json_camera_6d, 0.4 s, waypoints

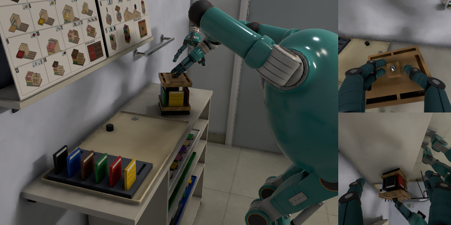R 102 -263 1709, -19 97 -17, 95 14 -27, 126, tips 0 -75 146, 12 74 147, -12 74 147. L 29 -179 1489, -76 63 16, 3 -20 98, 41, tips 0 30 146, 12 -28 146, -12 -28 147. Base. Camera 611, 3 -92 -40
{"right": {"position": [0.102, -0.263, 1.709], "rotation": [0.234, 0.212, 0.949, 0.953, 0.141, -0.267], "gripper": 0.126, "thumb": [0.000, -0.075, 0.146], "index": [0.012, 0.074, 0.147], "middle": [-0.012, 0.074, 0.147]}, "left": {"position": [0.029, -0.179, 1.489], "rotation": [-0.653, -0.746, -0.131, 0.033, -0.201, 0.979], "gripper": 0.041, "thumb": [0.000, 0.030, 0.146], "index": [0.012, -0.028, 0.146], "middle": [-0.012, -0.028, 0.147]}, "base": [0.000, 0.000, 0.000]}

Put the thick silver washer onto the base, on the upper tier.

{"right": {"position": [0.102, -0.264, 1.709], "rotation": [0.233, 0.211, 0.949, 0.953, 0.143, -0.266], "gripper": 0.126, "thumb": [0.000, -0.075, 0.146], "index": [0.012, 0.074, 0.147], "middle": [-0.012, 0.074, 0.147]}, "left": {"position": [0.072, -0.207, 1.485], "rotation": [-0.654, -0.744, -0.136, 0.026, -0.202, 0.979], "gripper": 0.041, "thumb": [0.000, 0.030, 0.146], "index": [0.012, -0.028, 0.146], "middle": [-0.012, -0.028, 0.147]}, "base": [0.000, 0.000, 0.000]}
